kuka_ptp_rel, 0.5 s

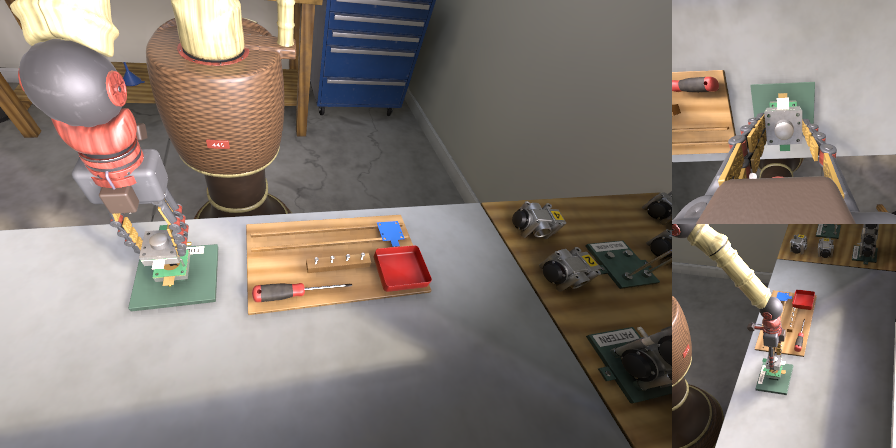R joints 3 23 27 91 0 38 -8, 614 -34 129, 0 0 -100, 7 -100 0, 55. Torso joints 263. Camera 952 172 601, -61 17 -77, 12 98 13

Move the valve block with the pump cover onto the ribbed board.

PTP_REL {A1 -6.21, A2 -2.38, A3 1.00, A4 2.55, A5 -0.07, A6 -1.20, A7 6.27}
GRIP(44.6)
